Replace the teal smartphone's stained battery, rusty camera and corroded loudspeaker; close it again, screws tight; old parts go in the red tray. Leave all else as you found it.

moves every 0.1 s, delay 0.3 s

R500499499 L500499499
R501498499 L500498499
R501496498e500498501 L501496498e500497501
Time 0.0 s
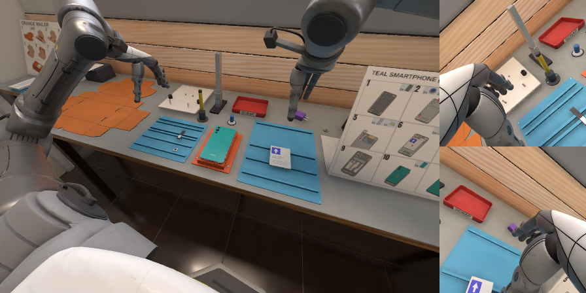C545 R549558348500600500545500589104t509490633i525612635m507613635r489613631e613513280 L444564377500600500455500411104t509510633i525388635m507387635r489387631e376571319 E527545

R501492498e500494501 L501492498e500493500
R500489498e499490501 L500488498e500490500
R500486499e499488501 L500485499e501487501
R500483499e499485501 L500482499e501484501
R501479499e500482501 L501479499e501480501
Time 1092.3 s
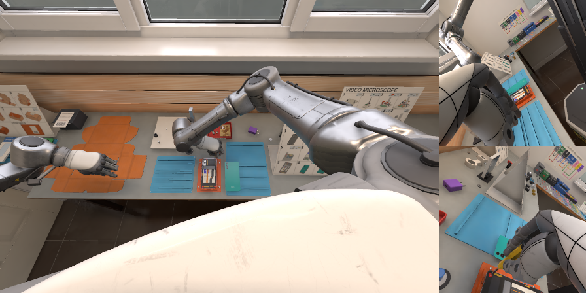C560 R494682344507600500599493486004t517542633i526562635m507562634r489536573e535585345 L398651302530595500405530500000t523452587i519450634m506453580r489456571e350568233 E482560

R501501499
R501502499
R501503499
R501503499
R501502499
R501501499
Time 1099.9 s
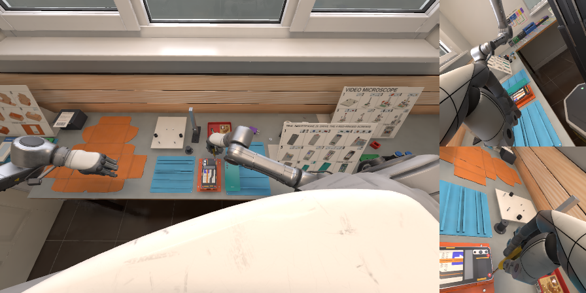C560 R494679344496600500417496556004t517542633i526562635m507562634r489536573e591635283 L398651303530595500405530500000t523452587i519450634m506453580r489456571e349568233 E482560

R501500500500461501500
R502499501499454501500e512449572
R503499501499451500500
R502498501499449500500e481455564
R501497500498449500500
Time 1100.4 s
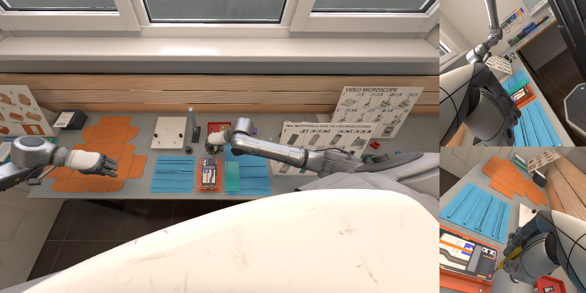C560 R494679343497600499400497505004t517542633i526562635m507562634r489536573e599619307 L398651303530595500405530500000t523452587i519450634m506453580r489456571e349569233 E482560

R500496499498448500500
R500497500498448500500
R500498500498448500500
R500498499498448499500
R500498499499448499500
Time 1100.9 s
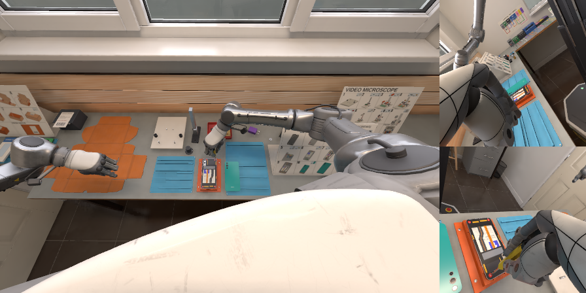C560 R494679343499600497435497424004t517542633i526562635m507562634r489536573e584603332 L398651302530595500405530500000t523452587i519450634m506453580r489456571e349568233 E482560

R500498499500449499500
R500498499500449499500
R501498499500448499500
R501498499500448499500e458487508
R501499499501448499500e462479510
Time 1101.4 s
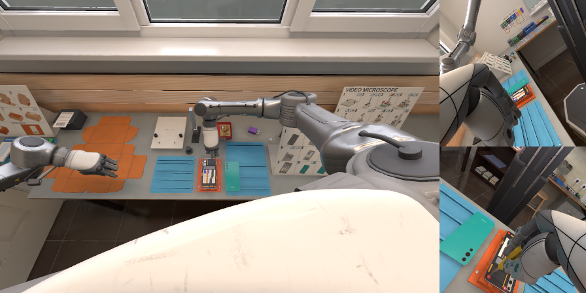C560 R494679343502600497522496402004t517542633i526562635m507562634r489536573e559598340 L398651302530595500405530500000t523452587i519450634m506453580r489456571e350568233 E482560

R501499499501449499500e464471513
R502499499501451499500e470474510
R502500499500460499500
R501501499500470499500e484490502
R501502499501483500500e486489503
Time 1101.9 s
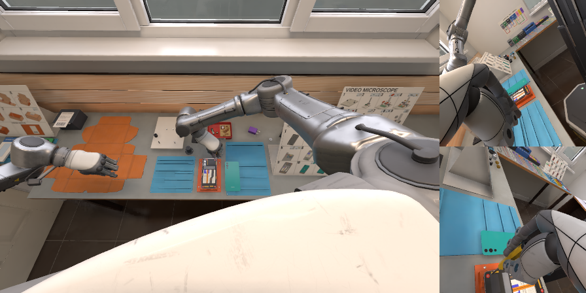C560 R495679343504600501591497458004t517542633i526562635m507562634r489536573e543588345 L399651302530595500405530500000t523452587i519450634m506453580r489456571e350568233 E482560

R502501499501493500500
R502500500e494495501
hold
hold
hold
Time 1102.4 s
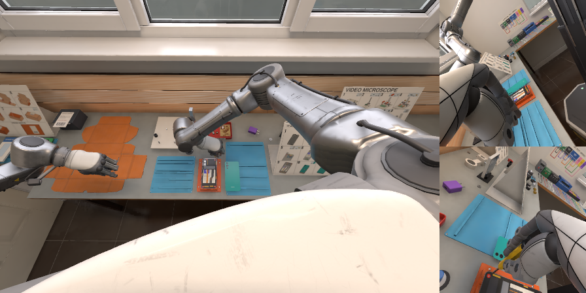C560 R495680343504600502599496486004t517542633i526562635m507562634r489536573e538584346 L399651303530595500405530500000t523452587i519450634m506453580r489456571e350568233 E482560

hold
R499499500499500499500
R498499501
R498501500499500499500
R500503500
R502504499
R502504500
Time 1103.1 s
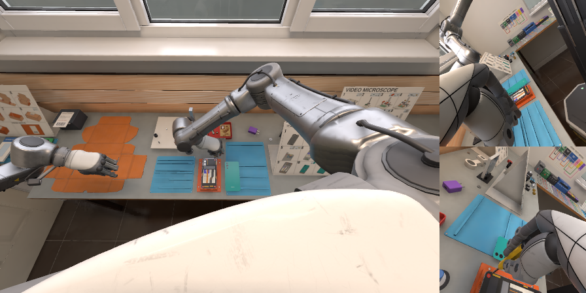C560 R494680344506600501599495486004t517542633i526562635m507562634r489536573e536583346 L399651302530595500405530500000t523452587i519450634m506453580r489456571e350568233 E482560

hold
R501500499
hold
hold
hold
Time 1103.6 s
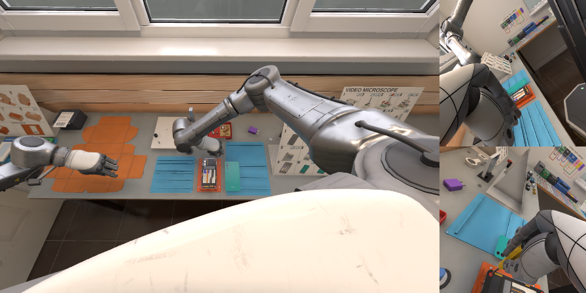C560 R494682344506600501599494486004t517542633i526562635m507562634r489536573e535584345 L399651302530595500405530500000t523452587i519450634m506453580r489456571e350568233 E482560

hold
R502501500
R502503500
R501504499
hold
R501502499
hold
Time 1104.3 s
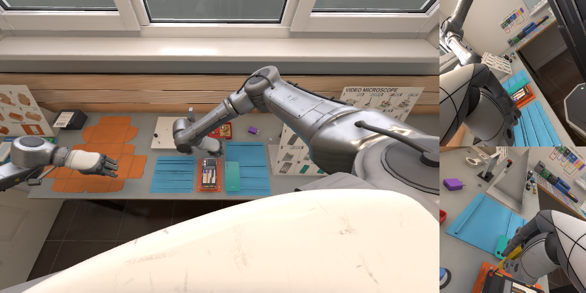C560 R494683344506600501599494486004t517543633i526562635m507562634r489536573e535585345 L399651303530595500405530500000t523452587i519450634m506453580r489456571e350568233 E482560

R502501499
R502501499
hold
R501501499
hold
